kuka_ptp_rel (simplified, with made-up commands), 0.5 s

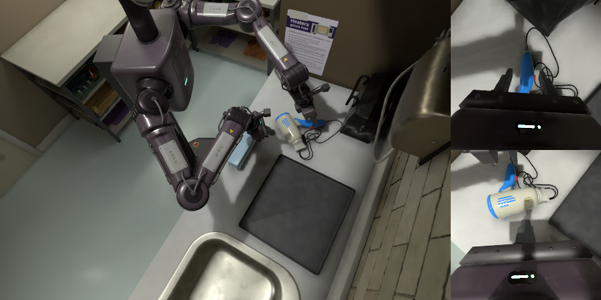R joints 56 58 -72 130 -59 -50 -55, 467 -128 996, 62 16 -77, 25 -97 0, 0. L joints 94 -5 -112 57 -66 -9 -17, 643 -29 979, 43 8 -90, 17 -99 0, 56. Torso joints 801. Base. Camera 428 -661 1907, -15 44 -89, 99 8 -12

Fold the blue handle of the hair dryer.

R: PTP_REL {A1 -3.25, A2 -1.28, A3 -3.78, A4 -6.23, A5 13.30, A6 -0.74, A7 -11.83}
R: GRIP(0.4)
L: PTP_REL {A1 -1.40, A2 -2.24, A3 -0.57, A4 -4.31, A5 0.65, A6 1.06, A7 -1.26}
